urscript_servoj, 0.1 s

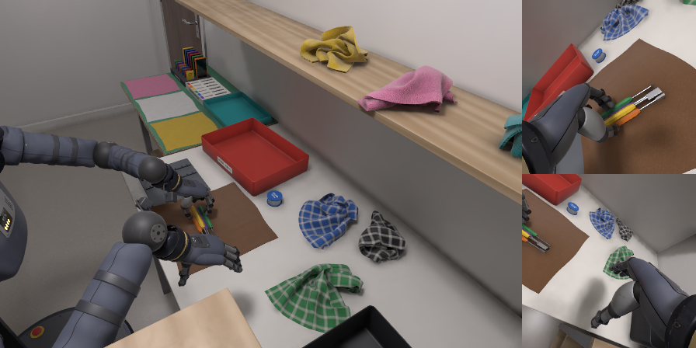R joints 71 69 -56 118 67 -79 41, 519 -300 952, 0 0 -100, 100 8 0, 96, tips 15 -12 123, 21 105 124, 4 106 125, -13 107 122, -28 104 102. L joints 60 13 -63 96 26 -97 65, 573 0 834, -1 0 -100, -100 -5 1, 35, tips 15 -22 124, 24 -72 126, 7 -72 125, -10 -40 66, -21 -39 60. Torso joints 588. Base. Camera 429 -760 1588, 33 71 -62, 91 -42 1
servoj([1.2354, 1.2003, -0.9773, 2.0556, 1.1695, -1.3863, 0.7163]) # right
rq_move(0) # right
set_thumb([0.015, -0.012, 0.123]) # right
set_index([0.021, 0.105, 0.124]) # right
set_middle([0.004, 0.106, 0.125]) # right
set_ring([-0.013, 0.107, 0.122]) # right
set_little([-0.028, 0.104, 0.102]) # right
servoj([1.0457, 0.2272, -1.1017, 1.6778, 0.4537, -1.6903, 1.1423]) # left
rq_move(163) # left
set_thumb([0.015, -0.022, 0.124]) # left
set_index([0.024, -0.072, 0.126]) # left
set_middle([0.007, -0.072, 0.125]) # left
set_ring([-0.010, -0.040, 0.066]) # left
set_little([-0.021, -0.039, 0.060]) # left
set_torso([0.588])
set_base([0.000, 0.000, 0.0000])

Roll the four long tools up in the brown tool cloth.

servoj([1.2393, 1.1674, -0.9812, 2.0758, 1.1535, -1.4071, 0.7461]) # right
rq_move(44) # right
set_thumb([0.015, 0.001, 0.124]) # right
set_index([0.021, 0.092, 0.126]) # right
set_middle([0.004, 0.094, 0.125]) # right
set_ring([-0.013, 0.094, 0.122]) # right
set_little([-0.028, 0.095, 0.107]) # right
servoj([1.0635, 0.2223, -1.0870, 1.6836, 0.4676, -1.7133, 1.1350]) # left
rq_move(162) # left
set_middle([0.006, -0.072, 0.125]) # left
